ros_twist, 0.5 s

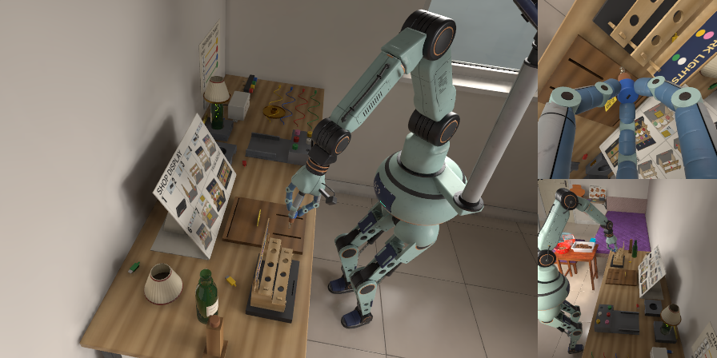R 495 193 218, 27 7 -96, 95 -16 25, 18, tips 0 -16 147, 15 8 147, -15 9 146. Base. Camera 793 870 971, -22 -72 -66, -97 22 9

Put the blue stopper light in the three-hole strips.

twist: {linear: {x: 0.108, y: 0.200, z: -0.009}, angular: {x: -0.18, y: 0.00, z: -0.20}}
gripper: {position: 0.003}
thumb: {thumb_x: 0.000, thumb_y: -0.003, thumb_z: 0.002}
index: {index_x: 0.004, index_y: 0.002, index_z: 0.002}
middle: {middle_x: -0.003, middle_y: 0.003, middle_z: 0.002}
cmd_vel: {linear: {x: 0.000, y: 0.000}, angular: {z: 0.000}}
